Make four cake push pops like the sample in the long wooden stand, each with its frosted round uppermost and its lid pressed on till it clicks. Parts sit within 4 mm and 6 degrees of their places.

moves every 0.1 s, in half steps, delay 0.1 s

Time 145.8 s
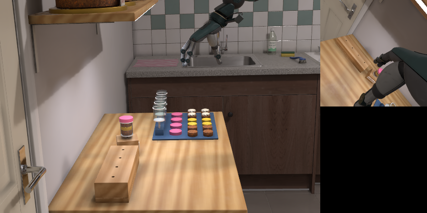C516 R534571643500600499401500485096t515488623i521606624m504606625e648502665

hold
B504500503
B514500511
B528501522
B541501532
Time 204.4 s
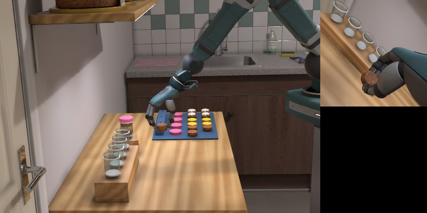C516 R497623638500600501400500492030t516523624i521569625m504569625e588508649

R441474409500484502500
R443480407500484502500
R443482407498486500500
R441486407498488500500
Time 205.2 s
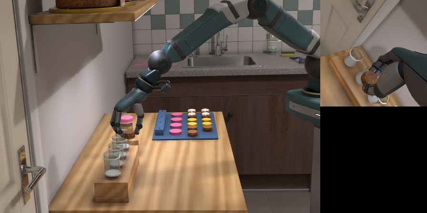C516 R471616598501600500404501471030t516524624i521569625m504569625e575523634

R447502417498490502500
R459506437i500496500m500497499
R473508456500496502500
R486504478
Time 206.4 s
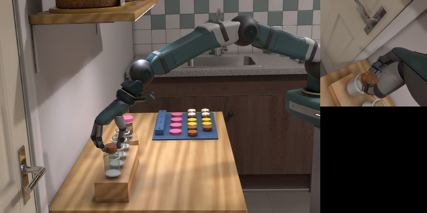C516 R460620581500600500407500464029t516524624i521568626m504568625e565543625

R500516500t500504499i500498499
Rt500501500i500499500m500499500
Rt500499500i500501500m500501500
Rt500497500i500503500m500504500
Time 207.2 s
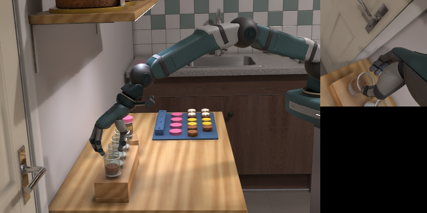C516 R460623581500600500407500464044t515517624i521576626m504576625e565544624

Ri500501499
hold
hold
hold
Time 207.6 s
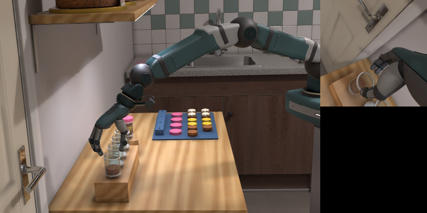C516 R460623581500600500407500464049t515515624i521579625m504578625e565544624

R510484516500502500500
R520468534500504500500i500500501
R537472559500506500500
R549488581500510500500
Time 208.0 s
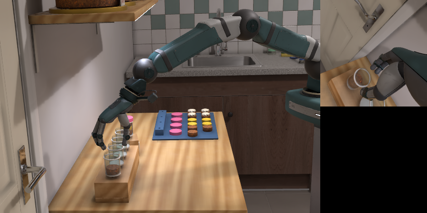C516 R463619586500600500406500466049t515515624i521579625m504578625e567539626

R553498591500512500500
R555500593500512500500
R555500593500512498500
R555500595502512498500
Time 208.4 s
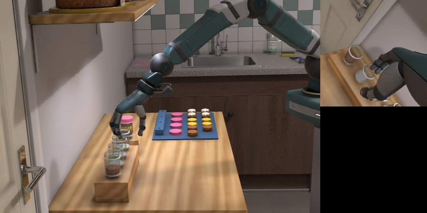C516 R475618605499600500403499475049t515515624i521579626m504578625e575523635

R553502595502514498500
R553506595500514498500
R553512593500516498500
R553518593500516498500
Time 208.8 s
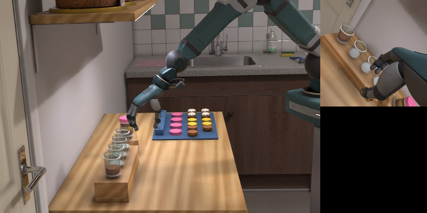C516 R486619625499600500401499485049t515515624i521579626m504578625e583513643

R553522593502516500500
R553524593502516500500
R553526595500518498500
R553526593500520498500
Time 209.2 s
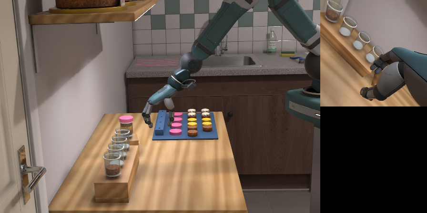C516 R498624645499600500400499498049t515515624i521579626m504578625e588508650

R553526593500520500500
R553524595502520500500
R553524595502520498500
R553526593500522498500
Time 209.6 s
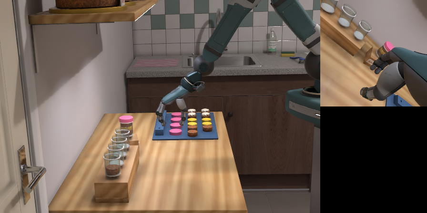C516 R510629665500600500401500513049t515515624i521579626m504578625e591506657

R553526593500522500500
R555524595502522500500
R555524595502524500500
R555526595500524500500
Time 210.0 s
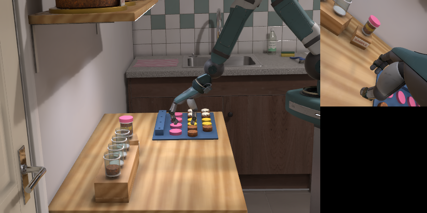C516 R521635685500600500405500530049t515515624i521579626m504578625e593506665

R555526595500524498500
R555526595500524498500
R555524595502526500500
R555526595502526500500
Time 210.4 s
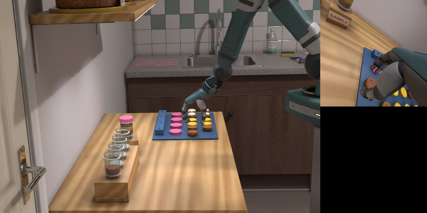C516 R533641705500600500412500548049t515515624i521579626m504578625e593508675

R555526593502524500500
R553526587500524500500
R543526569500518500500
R529526548502512498500
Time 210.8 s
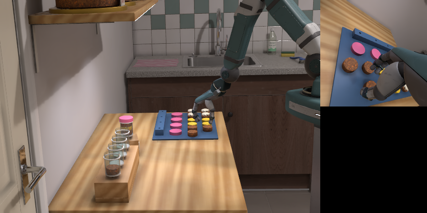C516 R543646723500600500422500563049t515515624i521579626m504578625e595512686

R516516526
hold
hold
R500500502
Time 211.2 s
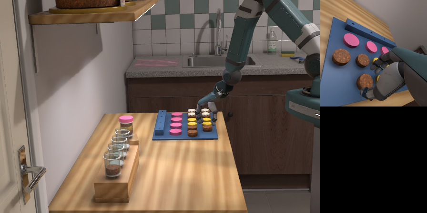C516 R546649728500600500424500566049t515515624i521579626m504578625e595515690

hold
R500504500
R500508500
R500510500
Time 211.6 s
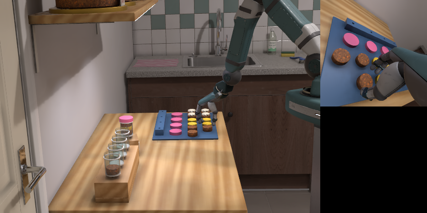C516 R546650728500600500424500566049t515515624i521579626m504578625e594515691

R500510500
R500510500
R500510500
R500510500
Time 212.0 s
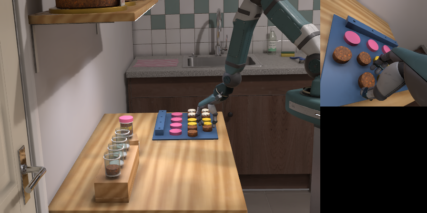C516 R546652728500600500424500566049t515515624i521579626m504578625e593517692

R500510500
R500510500
R500510500
hold
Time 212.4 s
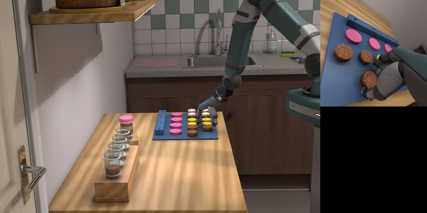C516 R546654728500600500424500566049t515515624i521579626m504578625e592518693

hold
Rt500506501i500494500m500495501
Rt500510501
Rt500505500m500495500
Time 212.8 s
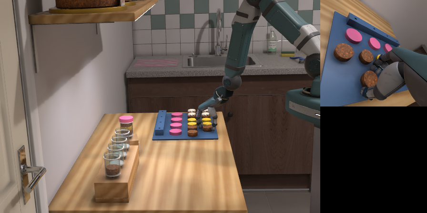C516 R546655728500600500424500566044t515517624i521576626m504576626e592519693

Rt500504500i500494500m500494500
Ri500498499m500498499
Rt500506499i500496499m500498499
Rt500508499
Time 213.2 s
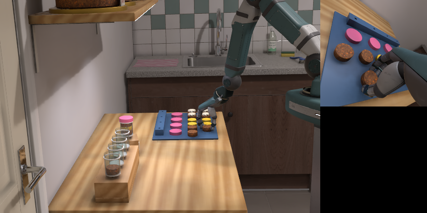C516 R546655728500600500424500566036t515521625i521572625m504572625e592519693

Ri500496500m500498500
hold
Rt501506499i500495500m500497500
Rt501507499i499494499m500496499
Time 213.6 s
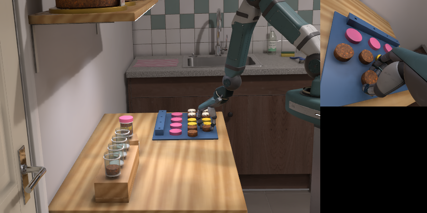C516 R546655728500600500424500566033t515523624i521571626m504572626e592519693

R498496498
R496476492500500500500
R488454482500496500500
R471446458500488500500
